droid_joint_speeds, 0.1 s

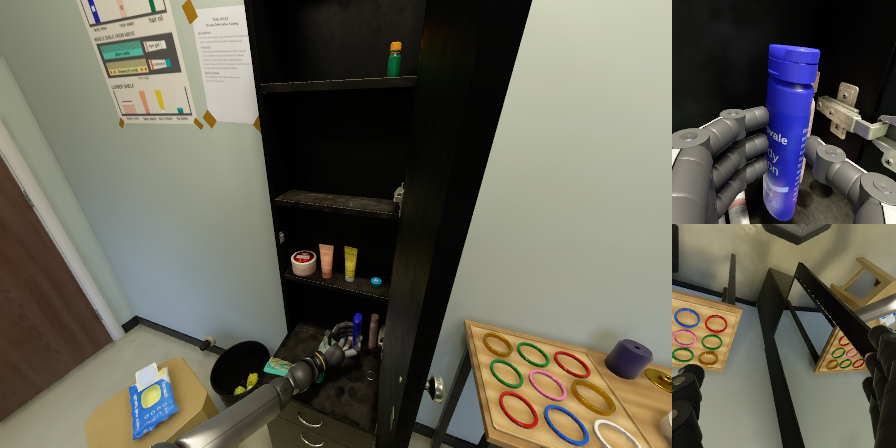R joints 27 121 37 135 -71 68 51, 278 -242 626, 21 32 -93, -44 87 20, 126, tips 0 -75 145, 23 74 147, 0 74 147, -23 74 147. L joints 18 25 -41 67 4 19 123, 703 133 110, 86 -51 -5, -51 -86 0, 24, tips 0 23 145, 23 -20 147, 0 -20 147, -23 -19 147. Torso joints 660. Base. Head 17 25. Camera 141 27 817, 86 27 -43, 30 -95 0

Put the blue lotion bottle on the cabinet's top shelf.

[-0.01, 0.00, 0.00, 0.00, 0.01, -0.01, 0.00, 0.00, 0.000, 0.000, 0.000, 0.000, 0.000, 0.000, 0.000, 0.000, 0.000, 0.000, 0.000, 0.000, -0.51, 0.41, 0.25, 1.18, 0.13, -0.70, 0.04, 0.93, 0.000, 0.000, 0.000, 0.000, 0.000, 0.000, 0.000, 0.000, 0.000, 0.000, 0.000, 0.000, 0.000, 0.000, 0.000, 0.00, 0.00, 0.00]
